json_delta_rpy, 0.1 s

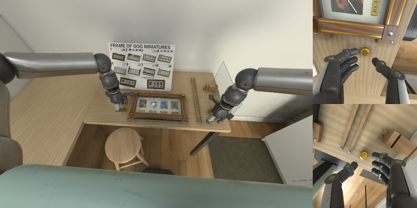R 463 -295 45, 1 -1 -100, 54 -84 1, 35, tips 0 -27 145, 23 25 147, 0 26 146, -23 23 146. L 521 247 48, 4 0 -100, -100 -3 -4, 34, tips 0 26 145, 23 -24 146, 0 -26 147, -23 -22 146. Base. Head 4 54. Camera 129 5 645, 58 4 -82, 7 -100 0

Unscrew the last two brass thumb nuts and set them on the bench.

{"right": {"position": {"x": 2.9, "y": 2.4, "z": 10.7}, "rotation": {"roll": 0.0, "pitch": 0.0, "yaw": -2.0}, "grip": 0.27}, "left": {"position": {"x": 2.2, "y": -1.5, "z": 10.2}, "rotation": {"roll": -0.1, "pitch": -0.1, "yaw": -1.5}}}
